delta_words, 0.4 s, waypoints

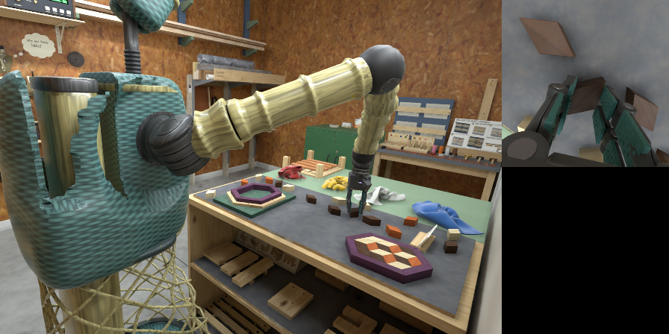R 456 457 1076, 0 100 -1, -97 0 24, 34. Base. Camera 508, 1 27 96, 100 -4 0

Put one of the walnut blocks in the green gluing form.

R left 2 up 51 tipaway 0 close 6 B500500500
